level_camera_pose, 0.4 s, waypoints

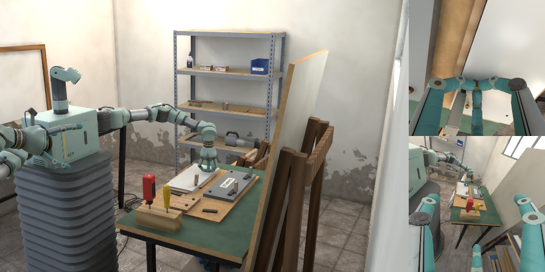R -454 397 1214, 61 29 74, 73 17 -67, 142, tips 0 -82 147, 71 41 147, -71 41 147. L 30 823 2013, 0 100 0, -90 0 -44, 7, tips 0 12 132, 10 -6 132, -10 -5 132. Base. Camera 859, 0 29 96, 100 -1 0
R387599553561529574573517433142t500500500i500500500m500500500 L508706753500600500410500456007t500500500i500500500m500500500 B500500500

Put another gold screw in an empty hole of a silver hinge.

R386599553 Lt500501500i501500500m499500500
